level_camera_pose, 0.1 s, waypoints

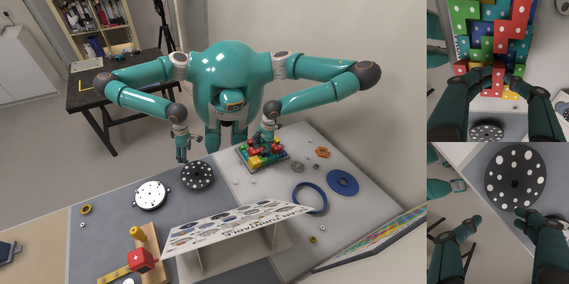R -131 676 504, 1 100 0, -19 0 -98, 56, tips 0 -37 146, 12 36 147, -12 36 147. L 209 712 557, -3 100 -2, 42 -1 -91, 16, tips 0 17 145, 12 -16 147, -12 -16 146. Base. Camera 787, -1 76 64, 100 2 0
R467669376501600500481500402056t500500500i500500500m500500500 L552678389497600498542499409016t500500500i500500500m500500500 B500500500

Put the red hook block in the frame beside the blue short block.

R467669376501600499481500402056t500501500i500499500m500499500 L552678389498600499543500410002t500485493i500512495m500512495 B500501500
